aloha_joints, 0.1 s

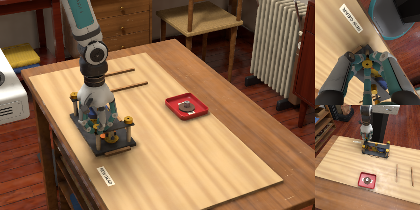R joints 4 23 142 -1 14 -91, 373 -21 867, 0 -1 -100, 3 100 -1, 25, tips 0 -20 147, 20 -7 147, 12 17 147, -12 17 147, -20 -7 146. Torso joints 724. Base. Camera -70 -1248 1748, 39 75 -53, 89 -46 1
[0.066, 0.403, 2.485, -0.019, 0.252, -1.587, 0.16, 0.000, -0.020, 0.147, 0.020, -0.007, 0.147, 0.012, 0.017, 0.147, -0.012, 0.017, 0.147, -0.020, -0.007, 0.146, 0.724, 0.000, 0.000, 0.000]

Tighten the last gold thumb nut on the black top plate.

[0.066, 0.403, 2.484, -0.022, 0.254, -1.786, 0.05, 0.000, -0.019, 0.146, 0.015, -0.005, 0.147, 0.009, 0.013, 0.147, -0.012, 0.016, 0.147, -0.016, -0.005, 0.146, 0.724, 0.000, 0.000, 0.000]
